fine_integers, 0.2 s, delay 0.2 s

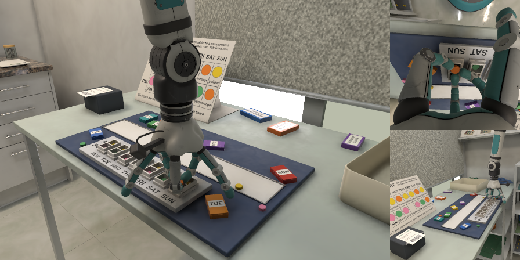R 456 -72 44, 0 0 -100, 70 72 0, 17, tips 0 -17 132, 101 -33 138, 10 13 133, -10 13 132, -100 -33 138. Base. Camera 151 -470 383, 61 69 -40, 75 -66 -1
45598,-7163,4414,11805,29109,-1,1731,0,-1671,13243,10065,-3298,13831,991,1333,13252,-991,1337,13230,-10044,-3271,13835,0,0,0

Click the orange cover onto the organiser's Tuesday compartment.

45625,-7163,5312,11805,29107,-2,3903,0,-2868,13243,10882,-3501,13215,1672,2354,13252,-1673,2358,13231,-10971,-3573,13122,-18,-21,2
